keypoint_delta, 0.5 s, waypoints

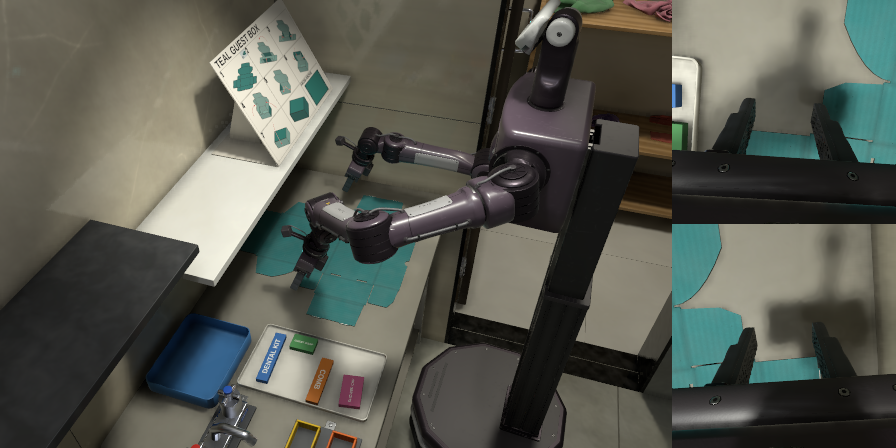R 22 1193 1566, -32 92 22, 35 -10 93, 50. L -125 1190 1125, -38 92 2, 28 9 96, 50. Base. Camera 1276, -1 66 75, 100 2 0

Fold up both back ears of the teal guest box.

R496567502500500499500500499 L494569501501500499501499499
